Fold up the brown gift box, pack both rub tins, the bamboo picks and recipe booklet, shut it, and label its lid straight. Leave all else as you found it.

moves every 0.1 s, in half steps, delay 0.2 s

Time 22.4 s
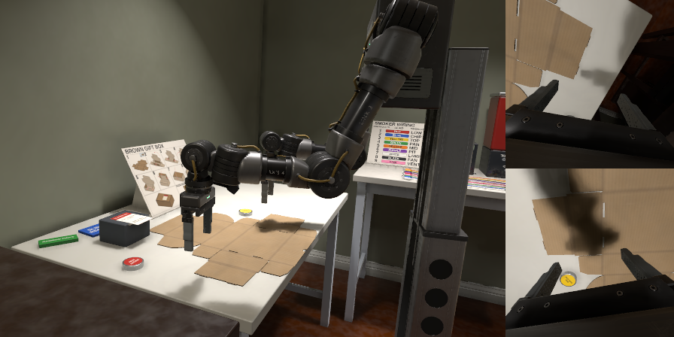C511 R518594574500600500476500403110e595550582 L470591461500600500476500403110e547544461

hold
B500500497
B500500488
B500500476
B500500465
R501500504 L499498504 B500500455
B500500445
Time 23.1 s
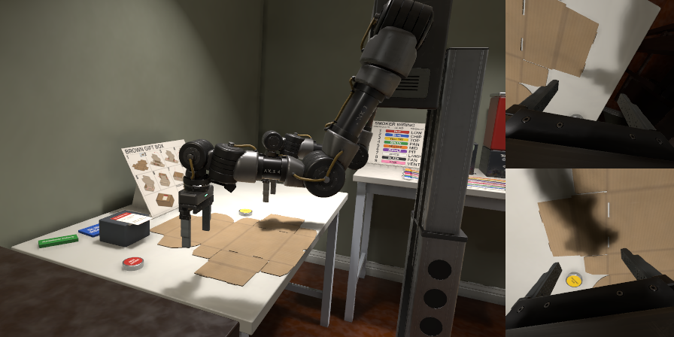C511 R521594578500600500472500404110e597550583 L467591468500600500472500404110e545544463

R502500502 L501500504 B500500436
R502500502 B500500431
B500500427
B500500423
B500500422
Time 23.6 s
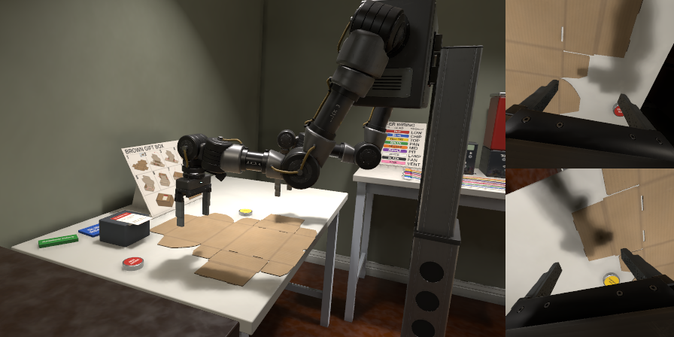C511 R538594599500600500451500413110e612550586 L460591504500600500451500413110e535544480

B500500424
B500500426
B500500430
B500500436
B500500444
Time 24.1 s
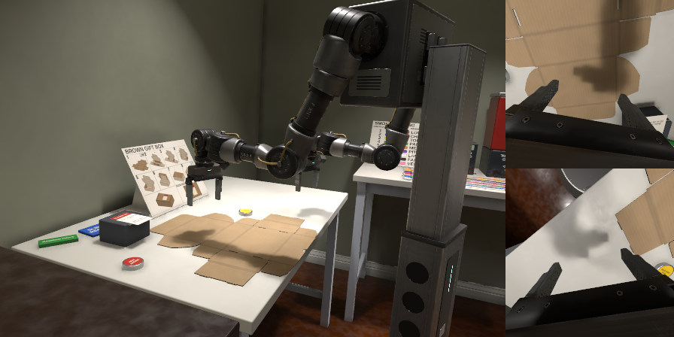C511 R565594619500600500428500431110e632550585 L463591550500600500428500431110e528544506

B500500453
B500500463
R498500498 L498500498 B500500475
L497500497 B500500486
B498500495
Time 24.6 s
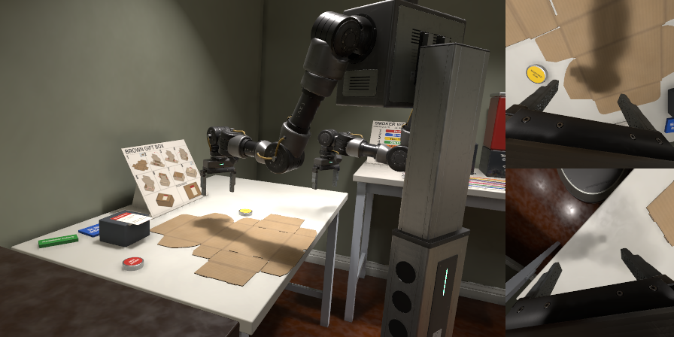C511 R584594627500600500416500445110e645550581 L471591578500600500416500445110e527544524

L499500496 B490500500
R500498498 B479500501
B468500501
B458500501
B449500501
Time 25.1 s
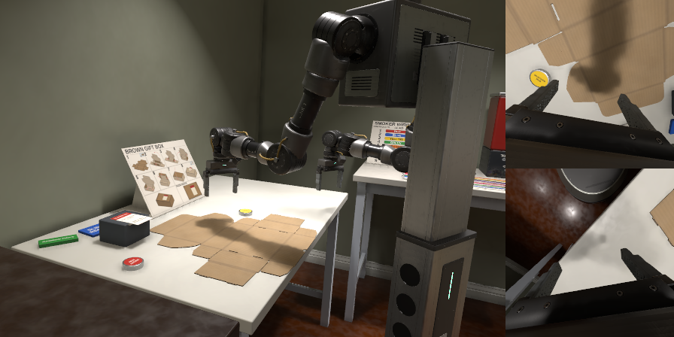C511 R588594623500600499415500447110e649550576 L475592575500600499415500447110e530544522

B442500500
B438500500
B435500500
B436500501
B438500501
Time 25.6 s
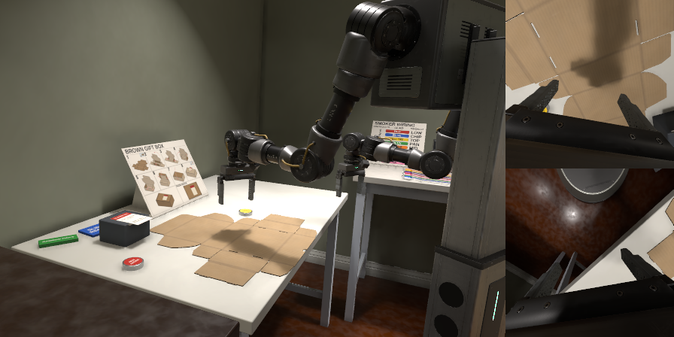C511 R605594596500600500416500446110e664550552 L491591548500600500416500446110e545544498

B441500500
B447500500
B456500500
B466500500
B478500500
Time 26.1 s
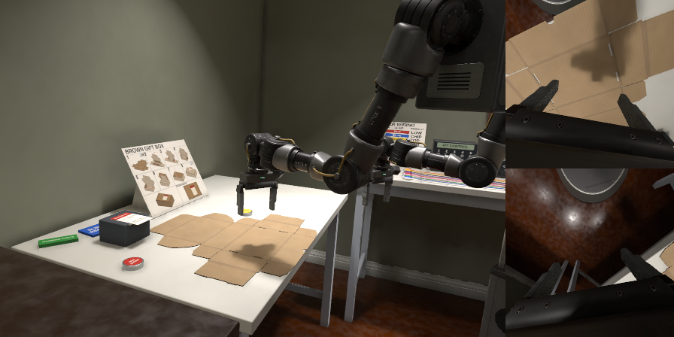C511 R622593569500600500416500446110e681550525 L509591521500600500416500446110e562544470

B489500500
B500500505
B510500515
B519500529
R496502501 L496502501 B527501542
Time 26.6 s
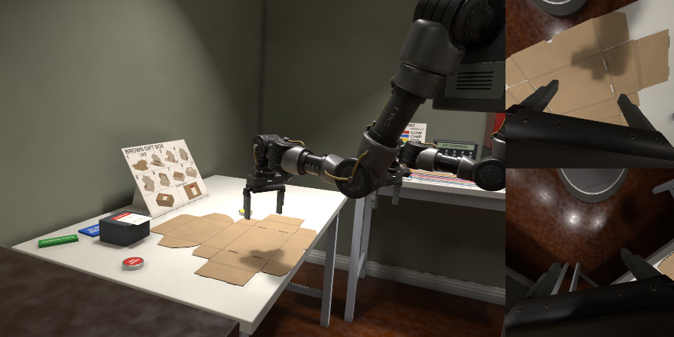C511 R625593563500600500416500446110e687550516 L512591514500600500416500446110e568544461

R494502501 B533501553
L496502499 B539502562
L498502498 B543503569
R498500498 B546503573
B548503573
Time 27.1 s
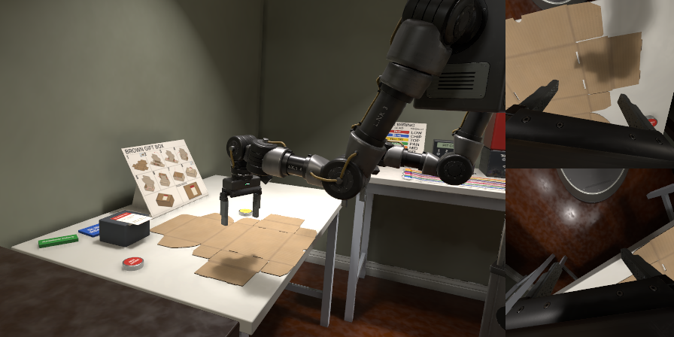C511 R594594568500600500428500431110e666550532 L492591498500600500428500431110e559544458

L500500498 B547503574
B544503571
L500500498 B540502563
B535502554
B529501545
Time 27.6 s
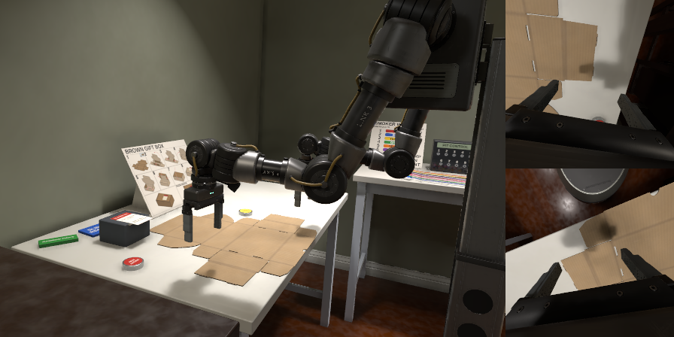C511 R548594565500600500450500414110e628550550 L470591470500600500449500414110e545544449

L504498501 B521501533
R502498502 L503498503 B513501520
R504498501
R507498503 L502496502
hold
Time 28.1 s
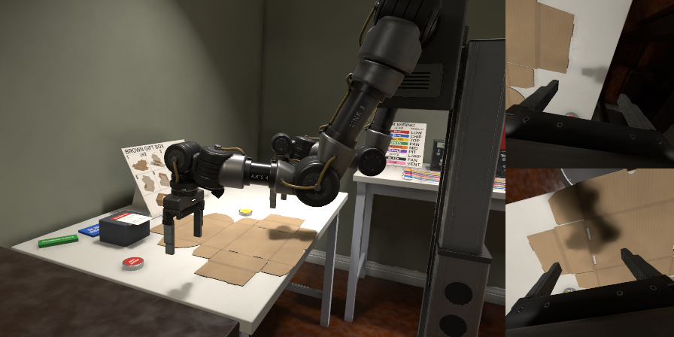C511 R527594559500600500461500408110e605550556 L462591456500600500461500408110e539544444

hold
hold
hold
hold
hold
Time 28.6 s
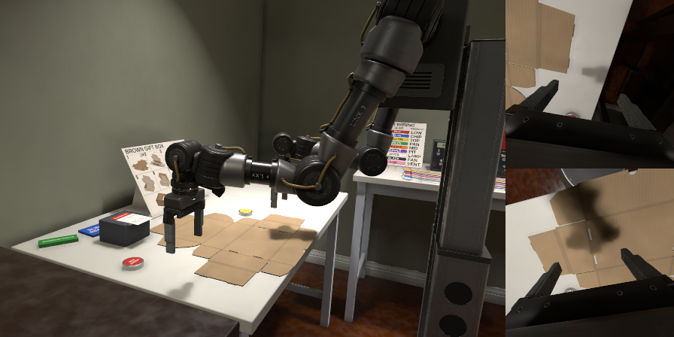C511 R528594560500600500461500408110e605550556 L462591456500600500461500408110e538544444

B500500500
R496498501500498502500
R484492503503494503500
R467482507508488509500
R447468511512480516500
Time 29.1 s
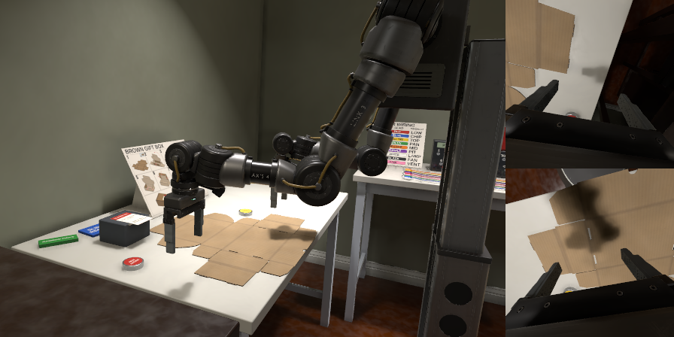C511 R528593560499600500462500408110e605550556 L462591456500600500461500408110e538544444

R428454515517472523500
R409440515522466526500
R397426514525458530500
R387412508530450535500
R384400502536444535500
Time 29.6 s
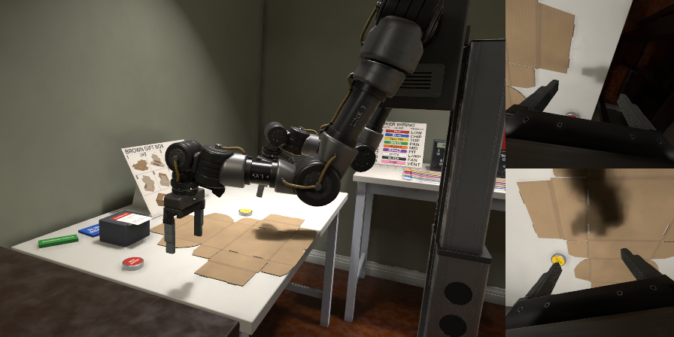C511 R509582563480597513485510402110e597547564 L462591456500600500461500408110e538544444

R387390495540440534500
R391382488544434534500
R402386482547432531500
R413388477553430528500e435422579
R430398478556430523500e438410583
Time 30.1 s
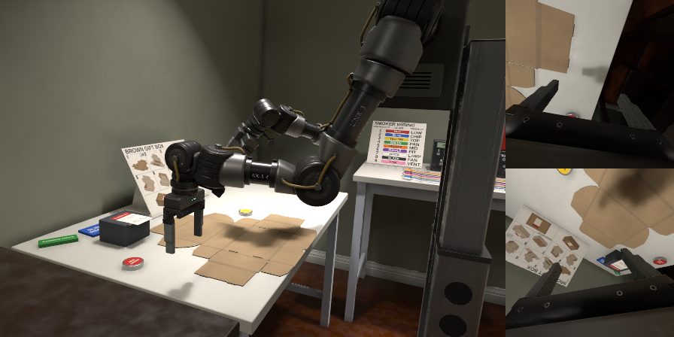C511 R479553562441577523529547417110e579536580 L462591456500600500461500408110e538544444

R445410483559430516500e445402579
R461428492561434510500e454400573
R475442505562438503500e464394571
R488458521563444497500e473390567
R498468539561450491500e480386561
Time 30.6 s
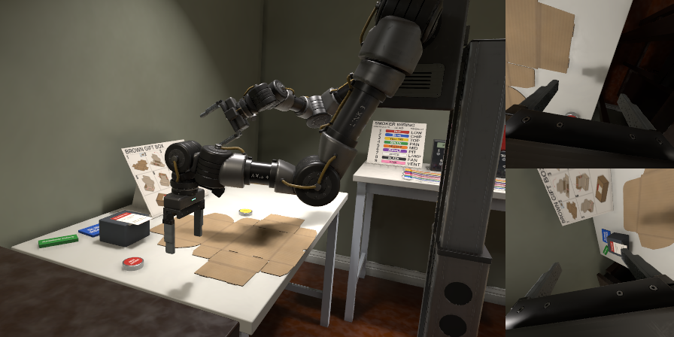C511 R463529558418555513553583483110e563511601 L462591456500600500461500408110e538544444

R506478558558456486500e489390555
R514482575556464482500e499392551
R523484587551472479500e505396544
R528482594544478476500e512404536
R530484596540484477500e515414534
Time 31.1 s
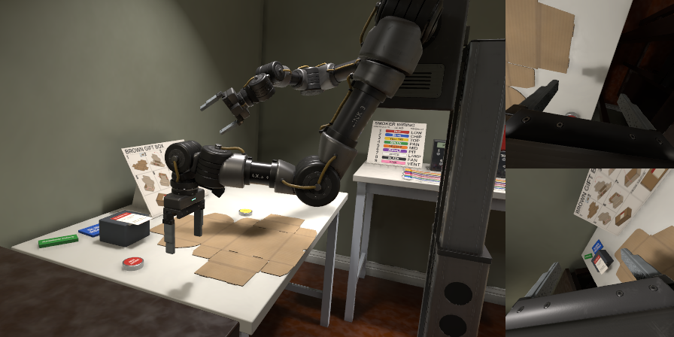C511 R464522573419558510555567550110e559482617 L462591456500600500461500408110e538544444

R532484591534490478500e515422523
R532484585530494479500e514432517
R530482573523496483500e516444517
R527486562517498484500e515456513
R522488546514498487500e514470507
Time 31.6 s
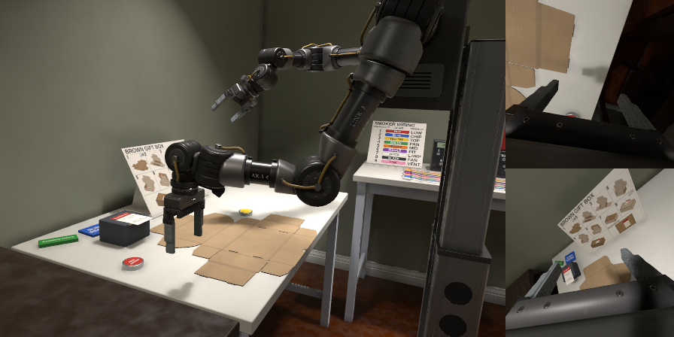C511 R473518597430568522558535574110e564459626 L462591456500600500461500408110e538544444

R514492530509500492500e505480503
R507496513
hold
R500500500
hold
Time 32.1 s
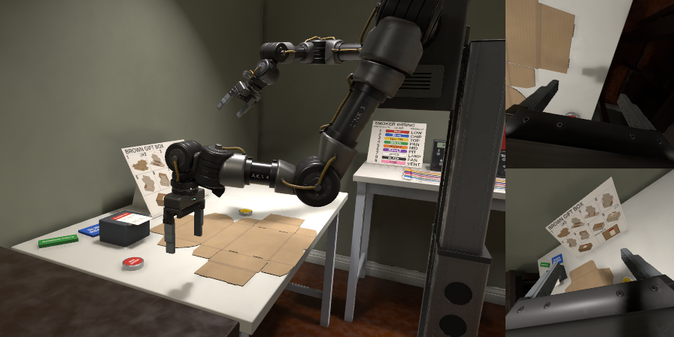C511 R477515606435571527559524577110e567452628 L462591456500600500461500408110e538545444

hold
L498498500
L489492506499504504500
L473478516498508511500
L453460528499514516500
L435442540499520523500
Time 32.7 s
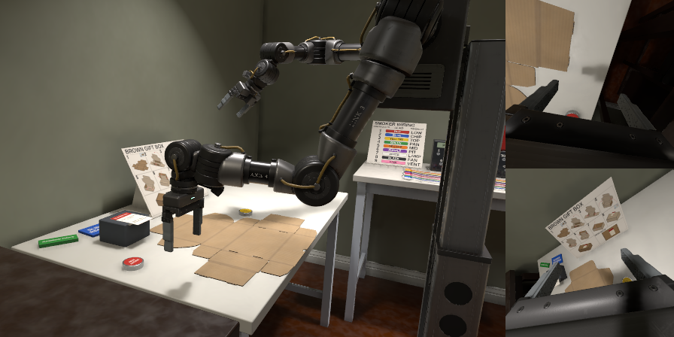C511 R477515606435571528559524577110e567452628 L461590457498600499459498409110e538544444

L421424553496524531500
L412404568496530538500
L405382581495536542500
L405364594494542548500
L410348605493546553500
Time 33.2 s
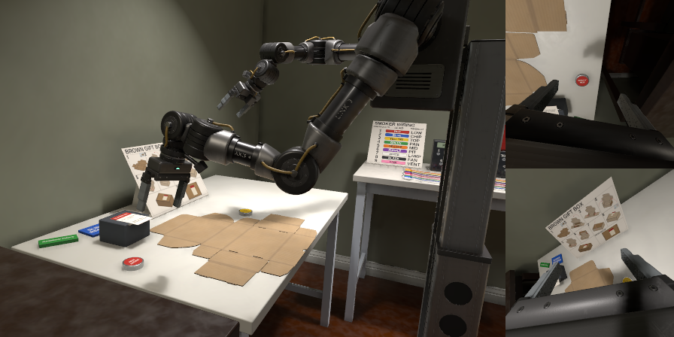C511 R477515606435571528559524577110e567452628 L440570471471596500442482420110e528539445

L422334617489550555500
L440324623486554558500
L460322629484558559500e428424497
L483330630479560557500e429416495
L504342626475560556500e433412492
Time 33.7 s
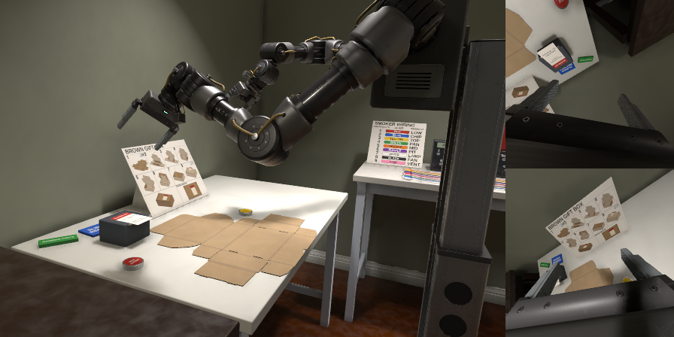C511 R477515606435571528559524577110e567452628 L420527501431571514432442455110e509524446

L525360619471562555500e438408489
L539384606466562550500e444404485
L548414590461558547500e451402482
L549440569456556542500e456396477
L546470545454550534500e464398473
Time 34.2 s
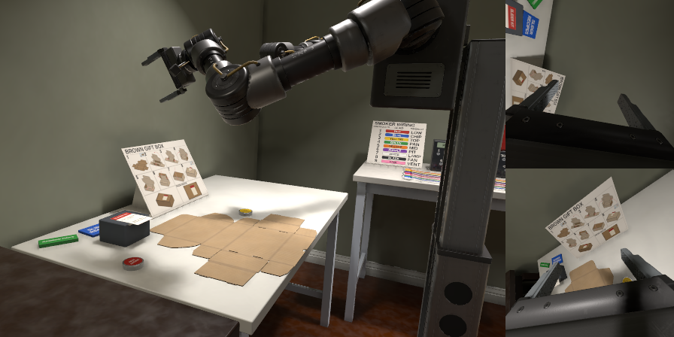C511 R477515606435571528559524577110e566452628 L424490533418540542460409509110e491500444

L539492520451544529500e469398468
L530512498448540525500e478400466
L519524474447534519500e484404463
L509534453448526513500e489408466
L500538434451520508500e496414462
